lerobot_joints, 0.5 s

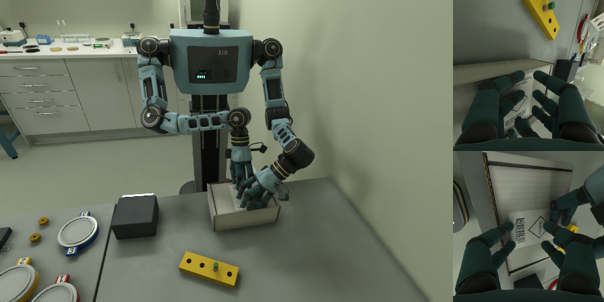R joints 49 1 -65 87 24 -96 62, 497 59 910, 41 2 -91, 91 5 41, 44, tips 18 -30 131, 19 30 131, -19 30 131, -19 -31 131. L joints 37 4 -11 69 50 -89 112, 576 56 906, 10 -67 -74, 9 -73 68, 12, tips 18 15 131, 19 -13 130, -19 -14 131, -19 15 131. Torso joints 730. Base. Camera 1041 -94 1469, -78 14 -60, 15 99 4
{"right_j1.pos": 49.0, "right_j2.pos": 1.4, "right_j3.pos": -64.8, "right_j4.pos": 86.9, "right_j5.pos": 23.6, "right_j6.pos": -95.5, "right_j7.pos": 62.5, "right_grip.pos": 40, "right_thumb_x.pos": 18.4, "right_thumb_y.pos": -30.2, "right_thumb_z.pos": 130.8, "right_index_x.pos": 18.6, "right_index_y.pos": 30.4, "right_index_z.pos": 130.8, "right_middle_x.pos": -18.6, "right_middle_y.pos": 29.8, "right_middle_z.pos": 131.1, "right_ring_x.pos": -18.6, "right_ring_y.pos": -30.6, "right_ring_z.pos": 131.4, "left_j1.pos": 36.8, "left_j2.pos": 3.5, "left_j3.pos": -10.9, "left_j4.pos": 69.2, "left_j5.pos": 49.8, "left_j6.pos": -89.4, "left_j7.pos": 112.1, "left_grip.pos": 11, "left_thumb_x.pos": 18.3, "left_thumb_y.pos": 14.8, "left_thumb_z.pos": 131.2, "left_index_x.pos": 18.6, "left_index_y.pos": -13.5, "left_index_z.pos": 130.5, "left_middle_x.pos": -18.6, "left_middle_y.pos": -13.9, "left_middle_z.pos": 130.6, "left_ring_x.pos": -18.6, "left_ring_y.pos": 14.7, "left_ring_z.pos": 131.0, "t1.pos": 730.5, "forward.pos": 0.0, "left.pos": 0.0, "turn_left.pos": 0.0}

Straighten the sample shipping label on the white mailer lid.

{"right_j1.pos": 47.9, "right_j2.pos": 3.4, "right_j3.pos": -66.0, "right_j4.pos": 93.4, "right_j5.pos": 23.7, "right_j6.pos": -98.7, "right_j7.pos": 65.2, "right_grip.pos": 42, "right_thumb_x.pos": 18.4, "right_thumb_y.pos": -32.8, "right_thumb_z.pos": 130.9, "right_index_x.pos": 18.6, "right_index_y.pos": 33.1, "right_index_z.pos": 130.8, "right_middle_x.pos": -18.6, "right_middle_y.pos": 32.9, "right_middle_z.pos": 131.1, "right_ring_x.pos": -18.6, "right_ring_y.pos": -33.3, "right_ring_z.pos": 131.4, "left_j1.pos": 37.7, "left_j2.pos": 3.7, "left_j3.pos": -10.6, "left_j4.pos": 72.2, "left_j5.pos": 49.8, "left_j6.pos": -92.4, "left_j7.pos": 114.8, "left_grip.pos": 34, "left_thumb_x.pos": 18.3, "left_thumb_y.pos": 15.3, "left_thumb_z.pos": 131.3, "left_index_x.pos": 18.6, "left_index_y.pos": -39.1, "left_index_z.pos": 134.5, "left_middle_x.pos": -18.6, "left_middle_y.pos": -34.9, "left_middle_z.pos": 134.6, "left_ring_x.pos": -18.6, "left_ring_y.pos": 15.0, "left_ring_z.pos": 131.1, "t1.pos": 729.1, "forward.pos": 0.0, "left.pos": 0.0, "turn_left.pos": 0.0}
